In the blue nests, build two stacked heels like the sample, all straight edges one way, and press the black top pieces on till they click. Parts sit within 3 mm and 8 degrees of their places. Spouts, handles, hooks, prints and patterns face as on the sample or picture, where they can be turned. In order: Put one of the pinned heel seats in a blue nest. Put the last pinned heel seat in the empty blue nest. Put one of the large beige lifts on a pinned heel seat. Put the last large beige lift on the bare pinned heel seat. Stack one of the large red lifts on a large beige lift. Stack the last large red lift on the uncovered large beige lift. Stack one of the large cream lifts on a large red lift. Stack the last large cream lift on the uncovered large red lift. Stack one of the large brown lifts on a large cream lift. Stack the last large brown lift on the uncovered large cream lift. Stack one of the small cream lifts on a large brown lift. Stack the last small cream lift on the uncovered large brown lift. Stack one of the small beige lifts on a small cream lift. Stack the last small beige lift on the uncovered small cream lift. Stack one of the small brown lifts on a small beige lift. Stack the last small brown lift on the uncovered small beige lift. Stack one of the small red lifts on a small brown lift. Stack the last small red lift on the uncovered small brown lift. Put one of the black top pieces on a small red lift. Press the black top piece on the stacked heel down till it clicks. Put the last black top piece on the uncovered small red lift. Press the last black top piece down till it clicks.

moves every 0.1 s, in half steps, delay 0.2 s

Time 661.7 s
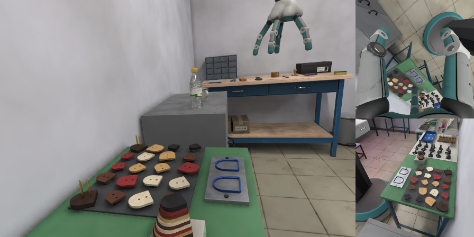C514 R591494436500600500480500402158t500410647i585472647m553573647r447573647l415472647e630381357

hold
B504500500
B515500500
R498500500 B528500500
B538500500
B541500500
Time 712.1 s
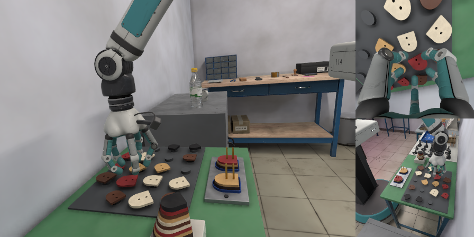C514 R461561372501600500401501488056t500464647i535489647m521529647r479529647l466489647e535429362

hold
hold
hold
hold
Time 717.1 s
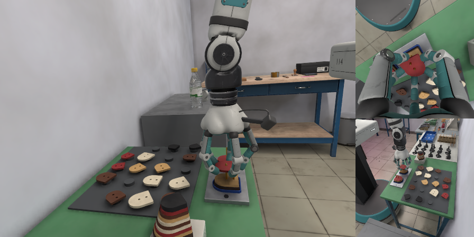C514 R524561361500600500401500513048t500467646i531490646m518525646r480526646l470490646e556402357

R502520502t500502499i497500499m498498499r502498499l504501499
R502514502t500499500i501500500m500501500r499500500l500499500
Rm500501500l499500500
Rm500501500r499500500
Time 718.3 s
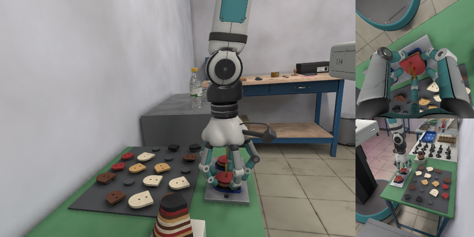C514 R524564361500600500401500512059t500462646i536488646m522530646r478530646l465488647e554404358

R498410504t500498500i502499500m501502500r499502500l498499500
R488426512500494500500
R473456525500484500500m501501500
R441480547500466498500i501500500l499500500
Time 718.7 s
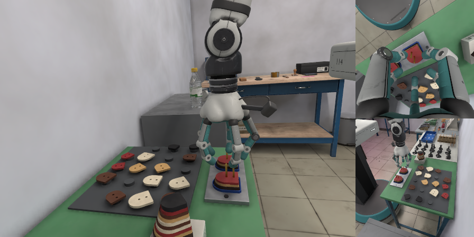C514 R522548362500600500400499509063t500460647i538487646m523532646r477532646l463487647e566394357

R418492566500452498500
R406500578500446500500
R402500582500444500500
R400502582500442500500
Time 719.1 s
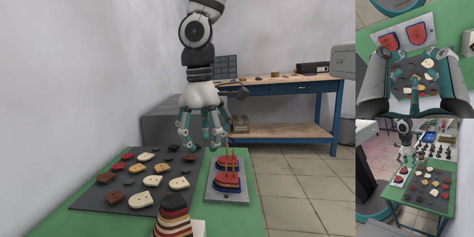C514 R504546377500600500403500474064t500460647i538488646m523532646r477532646l462488647e561398363

R402506582500442502500
R402526582500442502500
R402546580500442502500
R406560576502444502500
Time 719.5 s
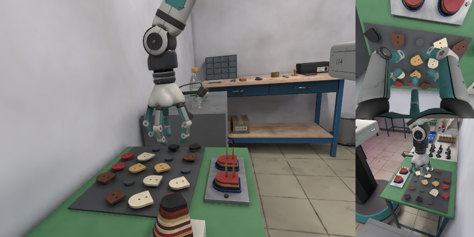C514 R482550394501600499423500436064t500460647i538488646m523532646r477532646l462488647e550411372

R416560570502450502500
R441546547500466502500
R469526527500482502500
R488508510502492504500
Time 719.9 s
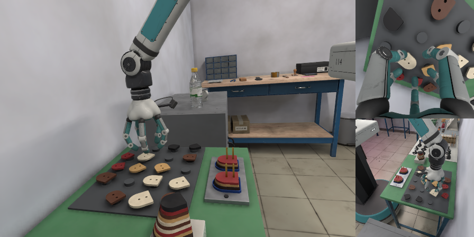C514 R468561406501600499445500417064t500460647i538488646m523532646r477532646l462488647e539431380

R498502502
hold
R502500498500500500500
hold
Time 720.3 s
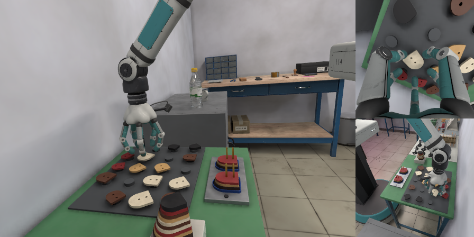C514 R466563408500600500448500415064t500460647i538488646m523532646r477532646l462488647e538433380

hold
hold
R500514500
R500528500
R502532500
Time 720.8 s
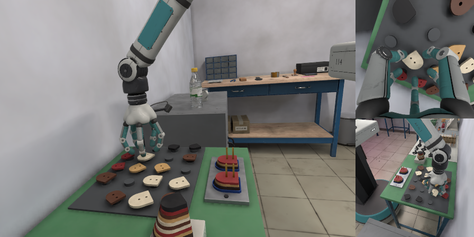C514 R466564408500600500448500415064t500460647i538488646m523532646r477532646l462488647e538434380

R502524500t500502500i499500500m499499500r501499500l502501500
R502514500t500505500i496502500m497496500r503496500l506502500
Rt500508500i492503500m495493500r505493500l509503500
Rt500505500i490503500m494492500r506492500l505502500
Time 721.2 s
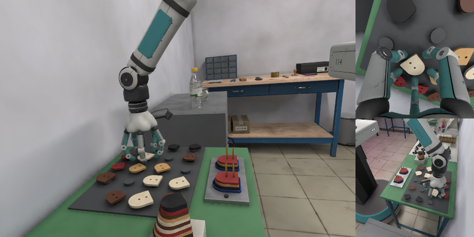C514 R466570408500600500448500415060t500462646i537488646m522531646r478531646l464488647e536438381

R502498500t500505500i496501500m498496500r503496500l506502500
Rt500502500i495501500m501500500r501499500
Rt500503499i496501498m498497498r502496498l505502498
Rt500506497i491503496m493492496r506492496l509503495
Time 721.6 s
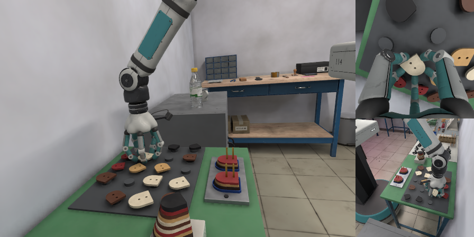C514 R466569408500600500448500415049t500467647i531490647m519526647r481526647l470490647e536438381

Rt500509496i487504494m491488494r508488494l513504494
Rm492489495r508489495
Rm492490495
R502496500l512503495
R502480500r507491496
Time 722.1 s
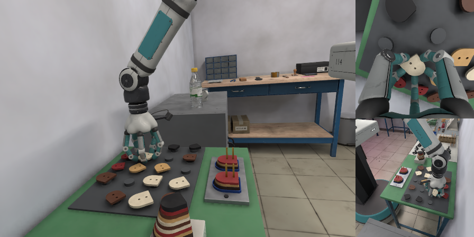C514 R466570407500600500448500415046t500468646i530491646m518525646r482525646l471491646e536438381

R502460500
R510430498500504500500
R524412493500512500500
R554420483500528500500
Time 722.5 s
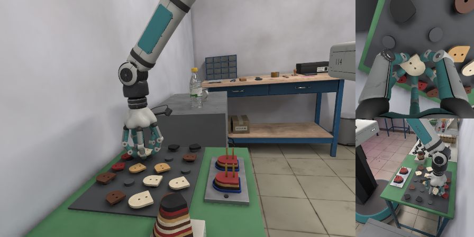C514 R466562407500600500447500415046t500468646i530491646m518525646r482525646l471491646e539432380

R585446472500546500500
R607472464500560498500
R617490459498566498500
R621500457498566500500
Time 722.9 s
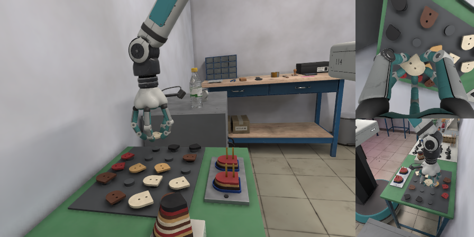C514 R485549400500600500420500440046t500468646i530491646m518525646r482525646l471491646e549413376

R621500459500566500500
R621498459500566498500r508491495l513502495
R619498459498566498500
R611498461498564498500
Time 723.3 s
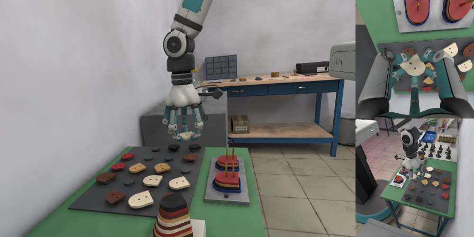C514 R511549391500600500401500485046t500468646i530491646m518525646r482525646l471491646e560401372

R599500466500556498500
R568510478500538498500
R536520489500520500500
R514522496
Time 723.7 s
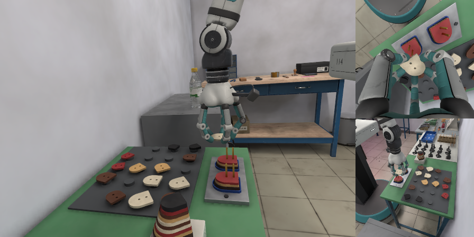C514 R528550385500600500402500519046t500468646i530491646m518525646r482525646l471490646e568395369

R506520498m492491495
hold
R500502502
hold
